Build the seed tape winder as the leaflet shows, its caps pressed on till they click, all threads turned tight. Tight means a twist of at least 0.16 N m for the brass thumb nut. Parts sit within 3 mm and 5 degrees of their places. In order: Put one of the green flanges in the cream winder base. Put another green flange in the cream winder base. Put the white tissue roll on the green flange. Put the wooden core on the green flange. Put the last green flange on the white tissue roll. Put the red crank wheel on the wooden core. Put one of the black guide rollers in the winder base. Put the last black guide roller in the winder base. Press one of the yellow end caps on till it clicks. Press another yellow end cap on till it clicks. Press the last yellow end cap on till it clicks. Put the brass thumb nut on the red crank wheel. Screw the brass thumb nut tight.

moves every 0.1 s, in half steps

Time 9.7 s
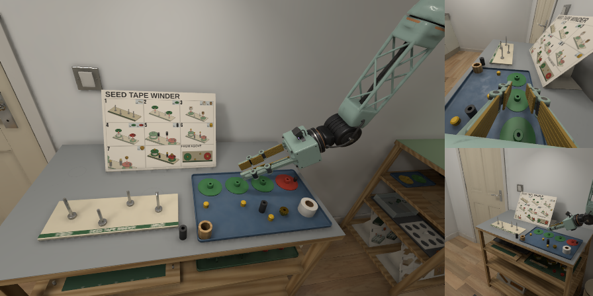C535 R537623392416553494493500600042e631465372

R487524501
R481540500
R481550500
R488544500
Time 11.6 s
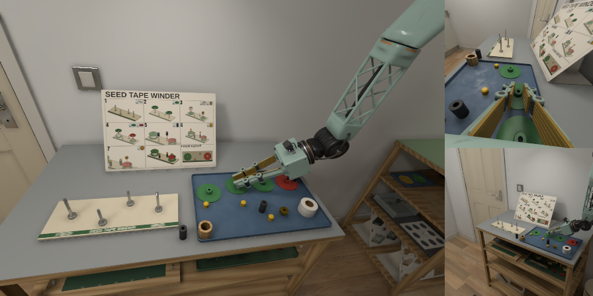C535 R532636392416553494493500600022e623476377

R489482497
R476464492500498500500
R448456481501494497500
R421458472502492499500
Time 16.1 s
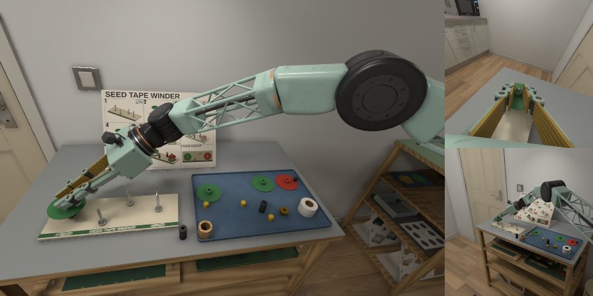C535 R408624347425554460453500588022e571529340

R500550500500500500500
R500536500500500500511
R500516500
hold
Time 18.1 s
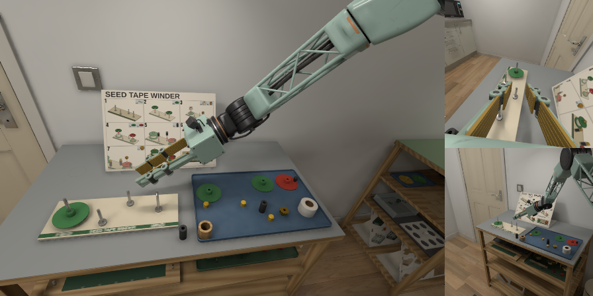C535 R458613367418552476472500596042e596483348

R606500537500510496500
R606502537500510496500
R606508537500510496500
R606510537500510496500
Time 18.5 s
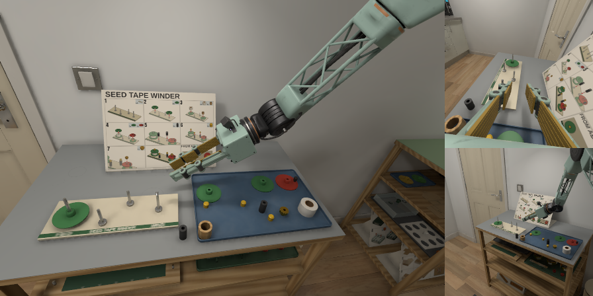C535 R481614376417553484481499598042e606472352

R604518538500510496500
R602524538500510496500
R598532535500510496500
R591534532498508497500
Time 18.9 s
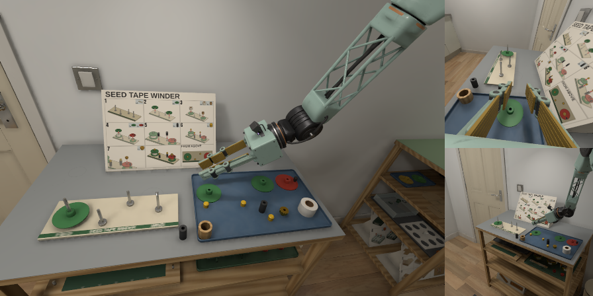C535 R503619384416554492490499599042e615467358

R568532526498506497500
R541528517498504497500
R519516507501502497500
hold
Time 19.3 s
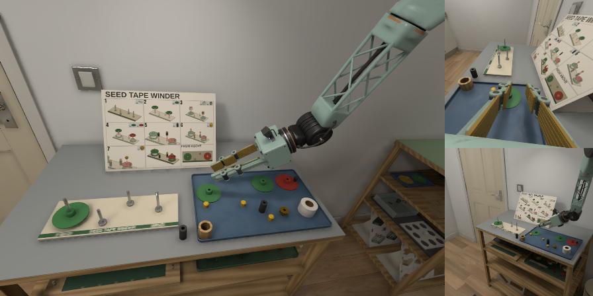C535 R511623387416554494493500600042e618469363

hold
hold
R497490483
R494482468
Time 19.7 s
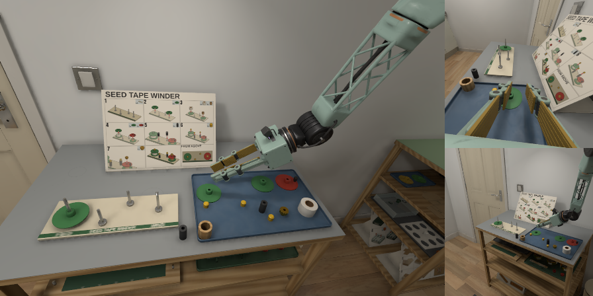C535 R511622385416555493492500600042e618468362

R493494462
R494514468
R494516480
hold
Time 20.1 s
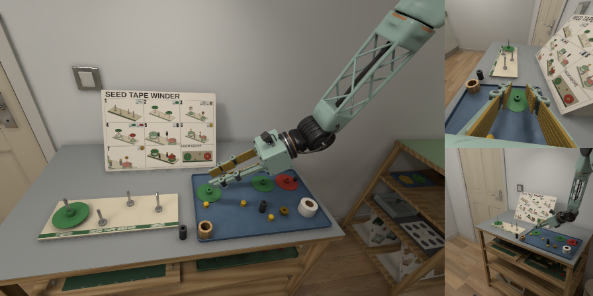C535 R510623379417555494493500600042e615467358

hold
hold
R494518502
R487534501
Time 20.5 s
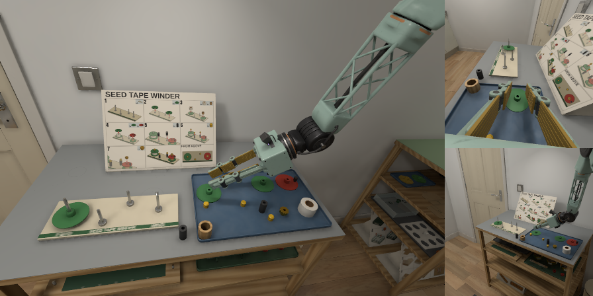C535 R509626380417555494492500600042e615468359

R482548502
R486546500
R491538501
R498528501
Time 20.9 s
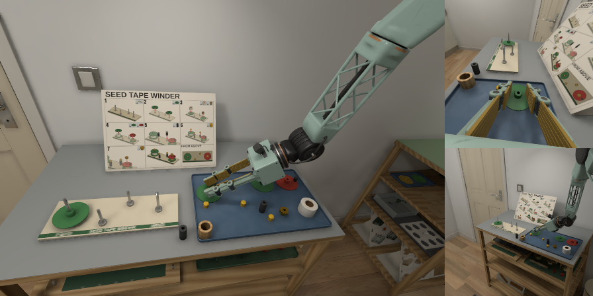C535 R506635380417555493492500600042e609476361

R503514501
hold
R500500500
R500500500499500498460
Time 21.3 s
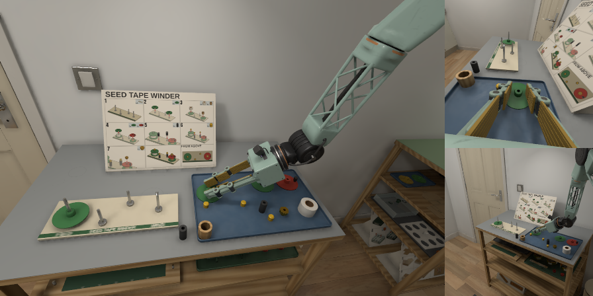C535 R506636380417555494492500600042e608478362

R500500500500500500460
R500498500500500500460
R500500500500500500465
hold
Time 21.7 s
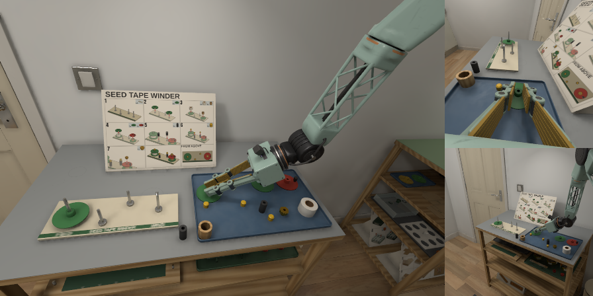C535 R506636380417555493492500600023e608478362

hold
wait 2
R497482499
R492462495
R480444487499498498500
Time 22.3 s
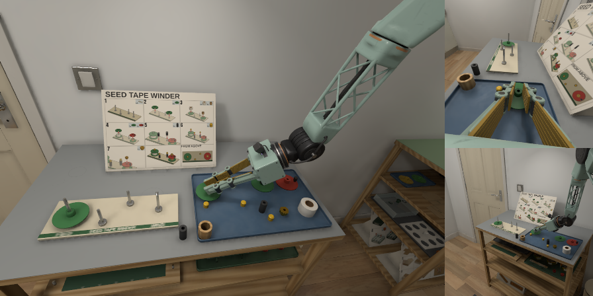C535 R506632379416555493492500600022e610475360

R463436479
R449434471502496499500
R438434466503494501500
R432440463501494502500
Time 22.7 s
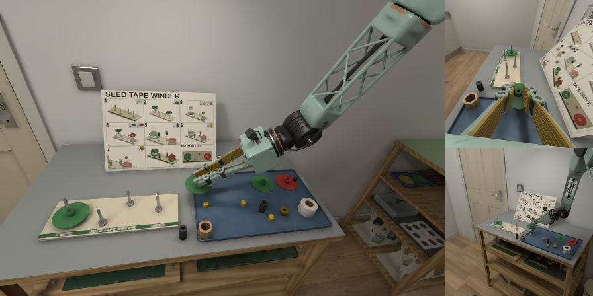C535 R496618374417555491489500599022e611466351

R428448458498494501500
R424462454499496503500
R419476454499496503500
R422490455499494503500
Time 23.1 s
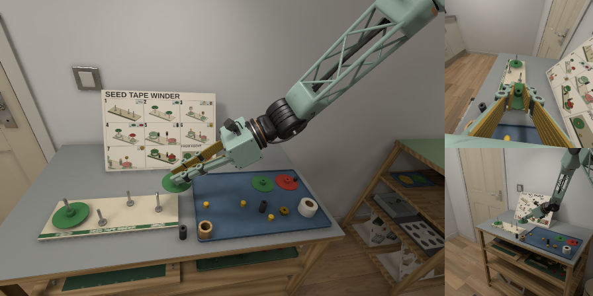C535 R479609364418556487485501599022e607465342

R432504463501494502500
R452514473
R473520484
R491514494
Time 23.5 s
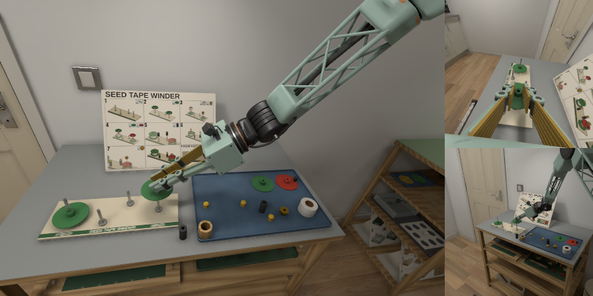C535 R468611357418556485482500598022e601470338

R499508498499500503500
hold
hold
hold
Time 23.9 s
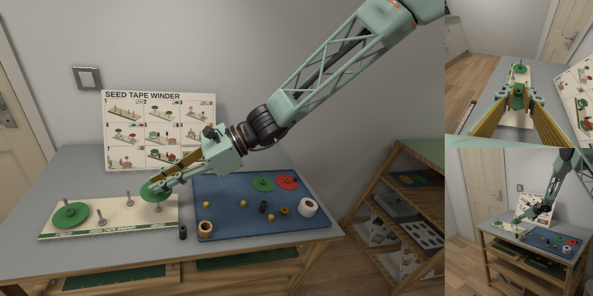C535 R468612357418555485482500598022e600471339

R501504502
R501508502
R500512500
R500510500
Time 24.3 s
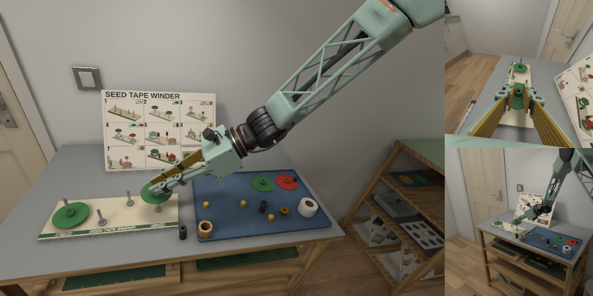C535 R468614357418555485482500598022e599472339

R500510500
R502510499
R500510500
R500510500
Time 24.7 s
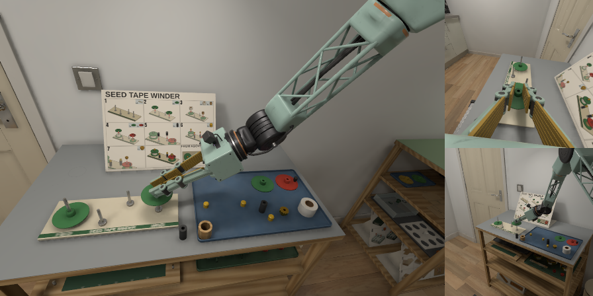C535 R468616357418555485482500598022e598473340

R500512500
R500512500
R500510500
R500510500
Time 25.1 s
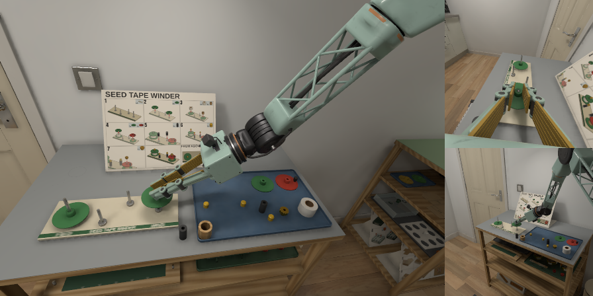C535 R468619357418555485482500598022e597475340

hold
hold
hold
R500516500
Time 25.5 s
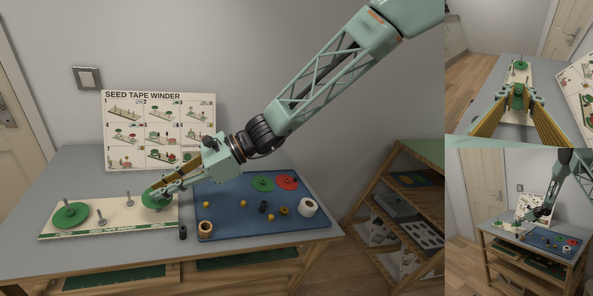C535 R468619357418555485482500598022e597475340

R500534500
R500548500
R500550500
R500540500
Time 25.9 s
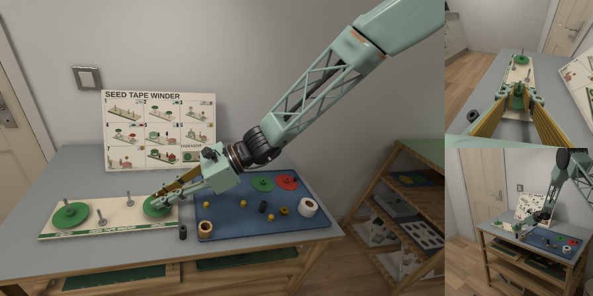C535 R468630357418555485482500598022e593482342

R500528500500500500511
hold
R500504500
hold
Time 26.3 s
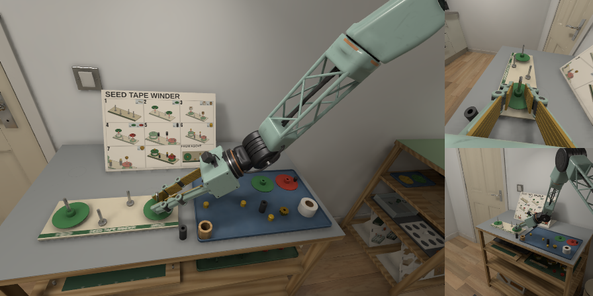C535 R468632357418554485482500598034e592485343

hold
hold
R518488503
R541478505500500500540
R570476506500498500540
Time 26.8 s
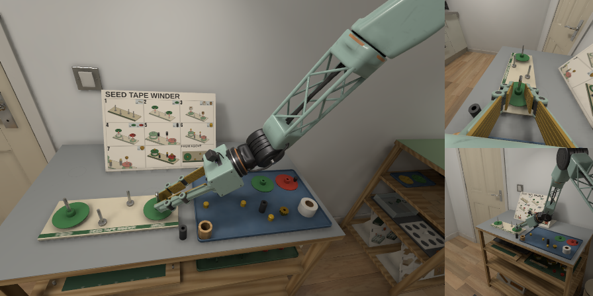C535 R472629358417554485482500598034e594481343

R591486506499496498540
R605490509499494498537
R610490509499492498500
R609492507
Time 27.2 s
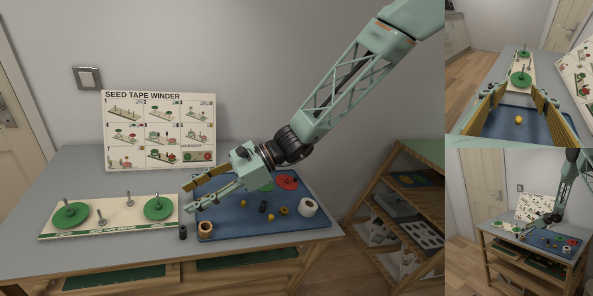C535 R494626360418555484480499598076e604472349

R609492507499494498500
R609492507498492497500
R611492508498492497500
R611490508498492497500
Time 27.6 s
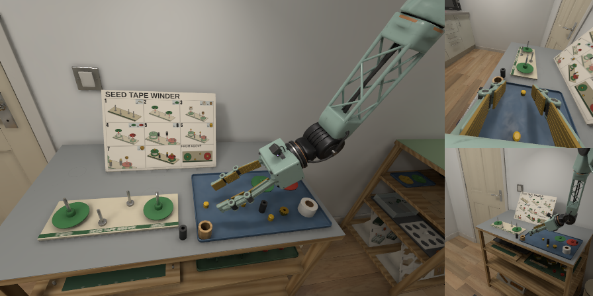C535 R517624362419555482478499597076e615465356

R610492506496492498500
R609492507497492499500
R609492507499492498500
R610490509498492497500
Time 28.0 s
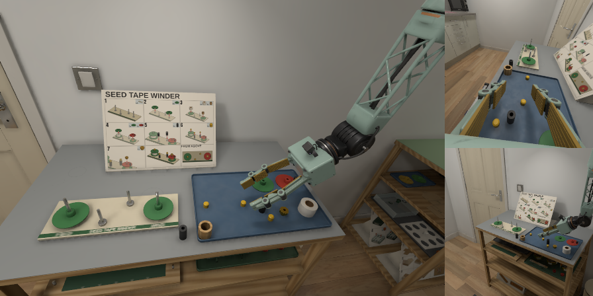C535 R541622364419555480475499597076e628460364

R610492509
R611494508498492497500
R610496506
R611498508497492499500
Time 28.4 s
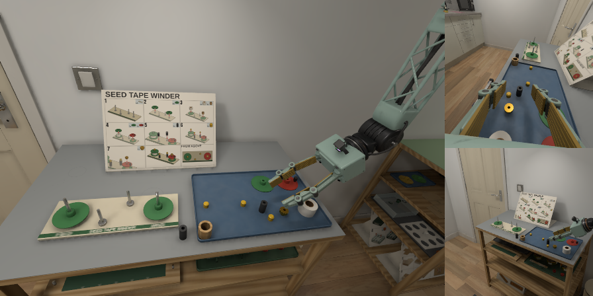C535 R565620366420556477472499596076e642456372

R609500507497492499500
R604502508
R594504507498494497500
R573508506498494497500
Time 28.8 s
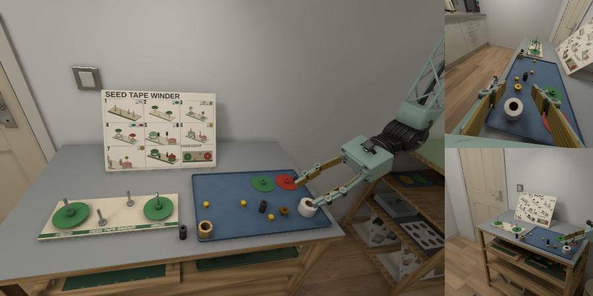C535 R587620367421556475470499595076e658455382

R547510503498494497500
R522508501
hold
R500502500
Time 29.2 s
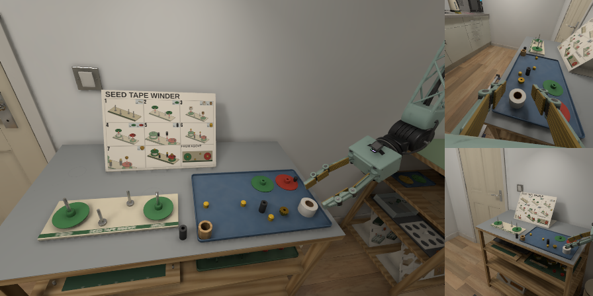C535 R594621368422556473468500595076e662456386

hold
R498504501
R489516497
R481530493
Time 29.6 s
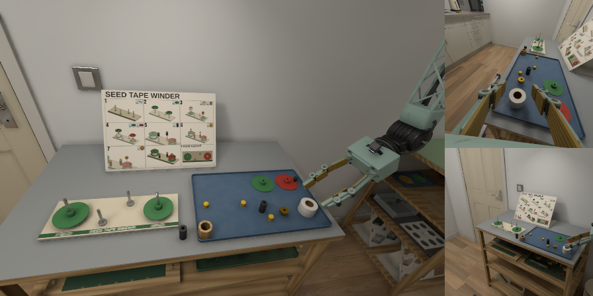C535 R593623368422556473467500594076e661457386

R481542493
R490546495
R497540499
R500528500
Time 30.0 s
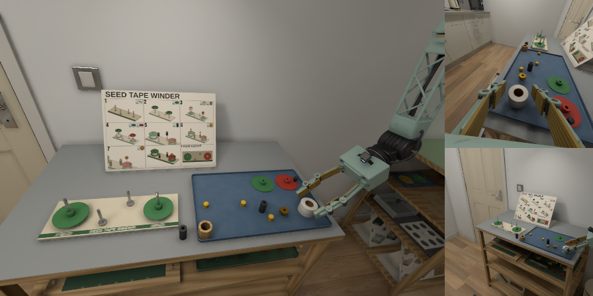C535 R590632367422556472467501594076e655466392

R500514500
R500506500502500499500
hold
R500500500500500500475
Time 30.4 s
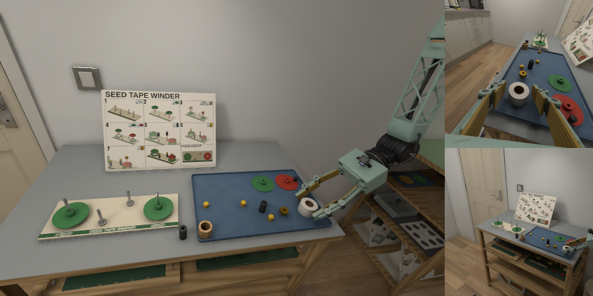C535 R590634367422557473467500594076e654468393

hold
hold
hold
hold
